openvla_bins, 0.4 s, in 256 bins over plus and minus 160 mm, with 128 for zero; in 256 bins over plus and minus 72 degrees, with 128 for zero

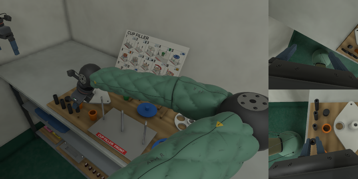R -261 67 776, -48 58 66, 33 -58 75, 18. L -641 -199 864, -4 78 62, 94 24 -24, 110. Base. Camera 647, 4 -78 -62

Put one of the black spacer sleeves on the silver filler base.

176 85 87 128 128 128 31 128 128 128 128 128 128 255 128 128 128
